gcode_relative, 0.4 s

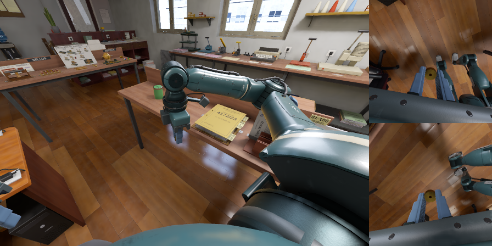R 373 -211 200, -1 -1 -100, -97 24 1, 21. L 372 209 197, 0 1 -100, -37 -93 -1, 22. Base. Head -35 38. Camera 100 -49 510, 65 -45 -62, -57 -82 0

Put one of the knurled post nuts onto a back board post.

T1 G91 G1 X0.0 Y0.0 Z0.0 A0.0 B0.0 C0.0 S0.5
T2 G91 G1 X0.0 Y0.0 Z0.0 A0.0 B0.0 C0.0 S0.0
M100 (base) 9.4 4.1 -1.4
